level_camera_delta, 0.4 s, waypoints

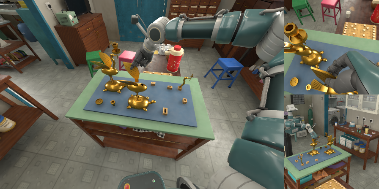R -51 314 463, -61 75 -25, 17 44 88, 0, tips 15 39 124, 24 54 125, 6 53 125, -10 43 56, -22 41 51. Base. Camera 585, 0 76 65, 100 0 0

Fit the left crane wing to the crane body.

R500508501498501499501t501512496i499494498m500493497r500500500l501500501 B500500500
